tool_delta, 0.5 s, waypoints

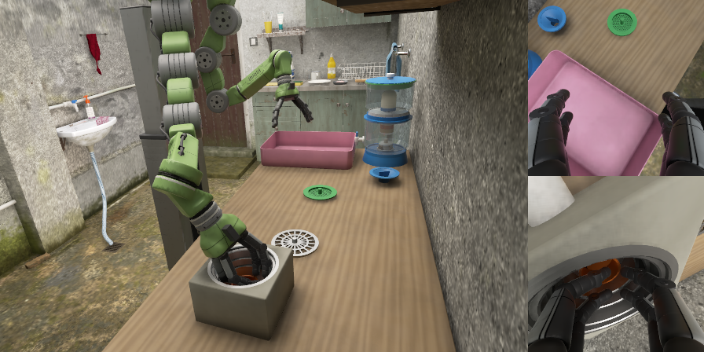R -50 461 576, 51 86 -8, 63 -31 71, 12, tips 18 -14 146, 18 14 146, -18 13 147, -18 -13 146. L 91 340 1372, 13 91 -40, -97 2 -26, 126, tips 18 74 147, 18 -74 147, -18 -74 147, -18 74 147. Base. Camera 529, -3 38 92, 100 7 0

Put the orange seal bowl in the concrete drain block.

R492506485500500500501t500500500i500501501m500502500r500500500 L499500500 B500500500
